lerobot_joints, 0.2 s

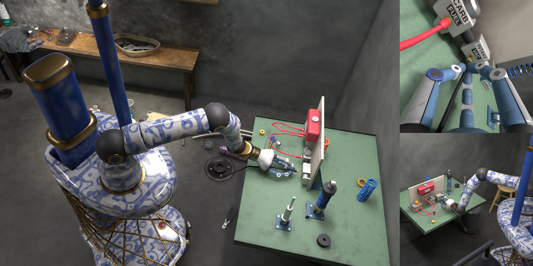R joints -52 79 15 86 40 -69 37, 497 495 699, 90 32 -30, 44 -76 48, 3, tips 0 -10 147, 9 6 146, -6 6 147. Torso joints 475. Base. Camera 684 -380 1923, -38 51 -77, 80 60 0
{"j1.pos": -51.7, "j2.pos": 78.7, "j3.pos": 14.7, "j4.pos": 85.9, "j5.pos": 40.3, "j6.pos": -68.7, "j7.pos": 37.4, "grip.pos": 2, "thumb_x.pos": 0.0, "thumb_y.pos": -9.7, "thumb_z.pos": 147.2, "index_x.pos": 8.8, "index_y.pos": 5.9, "index_z.pos": 146.4, "middle_x.pos": -6.4, "middle_y.pos": 6.1, "middle_z.pos": 146.9, "t1.pos": 475.2, "forward.pos": 0.0, "left.pos": 0.0, "turn_left.pos": 0.0}

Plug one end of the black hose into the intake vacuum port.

{"j1.pos": -51.7, "j2.pos": 78.7, "j3.pos": 14.7, "j4.pos": 85.8, "j5.pos": 40.2, "j6.pos": -68.7, "j7.pos": 37.4, "grip.pos": 0, "thumb_x.pos": 0.0, "thumb_y.pos": -2.1, "thumb_z.pos": 143.7, "index_x.pos": 1.6, "index_y.pos": 1.3, "index_z.pos": 142.3, "middle_x.pos": -0.2, "middle_y.pos": -0.3, "middle_z.pos": 142.3, "t1.pos": 475.2, "forward.pos": 0.2, "left.pos": 0.0, "turn_left.pos": 0.0}
